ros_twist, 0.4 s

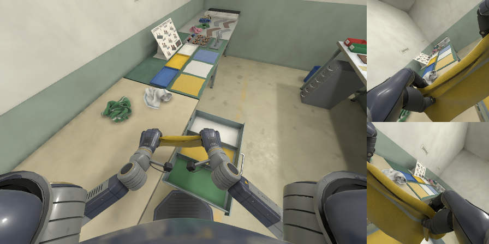R 389 -93 985, 50 5 -87, 86 10 50, 3, tips 15 37 125, 22 55 126, 3 55 127, -12 45 121, -27 49 110. L 388 118 984, 49 -6 -87, -86 11 -50, 2, tips 17 -36 125, 21 -54 127, 5 -53 125, -12 -48 121, -27 -49 109. Base. Head 0 54. Camera 105 1 1514, 58 0 -81, 0 -100 0

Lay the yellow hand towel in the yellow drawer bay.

right_twist: {linear: {x: 0.000, y: -0.001, z: 0.000}, angular: {x: 0.00, y: 0.00, z: 0.00}}
right_gripper: {position: 0.000}
right_thumb: {thumb_x: 0.000, thumb_y: 0.000, thumb_z: 0.000}
right_index: {index_x: 0.000, index_y: 0.000, index_z: 0.000}
right_middle: {middle_x: 0.000, middle_y: 0.000, middle_z: 0.000}
right_ring: {ring_x: 0.000, ring_y: 0.000, ring_z: 0.000}
right_little: {little_x: 0.000, little_y: 0.000, little_z: 0.000}
left_twist: {linear: {x: 0.000, y: -0.001, z: 0.000}, angular: {x: 0.00, y: 0.00, z: 0.00}}
left_gripper: {position: 0.000}
left_thumb: {thumb_x: 0.000, thumb_y: 0.000, thumb_z: 0.000}
left_index: {index_x: 0.000, index_y: 0.000, index_z: 0.000}
left_middle: {middle_x: 0.000, middle_y: 0.000, middle_z: 0.000}
left_ring: {ring_x: 0.000, ring_y: 0.000, ring_z: 0.000}
left_little: {little_x: 0.000, little_y: 0.000, little_z: 0.000}
cmd_vel: {linear: {x: 0.045, y: 0.001}, angular: {z: -0.476}}
head: {pan: 0.00, tilt: 0.00}
